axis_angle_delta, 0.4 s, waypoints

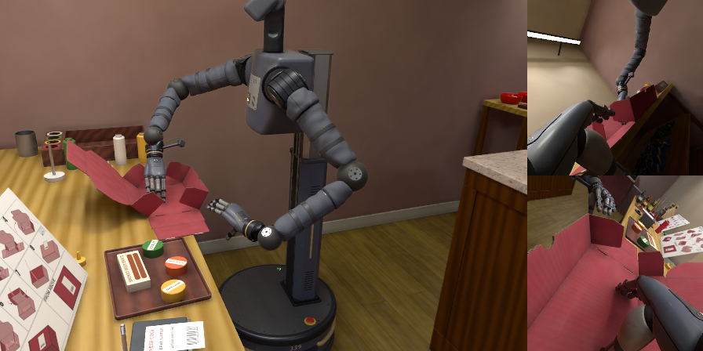R 461 -22 795, 2 3 -100, 5 100 3, 96, tips 15 -11 122, 21 106 124, 4 107 125, -13 107 121, -28 104 102. L 289 242 794, 45 -68 -58, -27 51 -82, 96, tips 15 12 123, 21 -105 125, 4 -106 125, -13 -107 122, -28 -104 102. Base. Camera 554 1522 1480, -28 -88 -37, -96 29 2

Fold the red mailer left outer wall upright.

right position: -0.1 -0.3 -1.2; rotation: -0.90 0.43 -0.05 2.1; gripper: 8.8; thumb: 0.1 0.4 0.1; index: 0.0 0.0 0.0; middle: -0.1 -0.6 0.2; ring: 0.0 0.0 0.0; little: 0.1 0.0 0.0
left position: -1.0 -1.0 -4.5; rotation: -0.35 -0.23 0.91 17.0; thumb: 0.0 0.0 0.0; index: 0.0 -0.1 0.0; middle: 0.0 0.0 0.0; ring: 0.0 0.0 0.0; little: 0.0 0.0 0.0
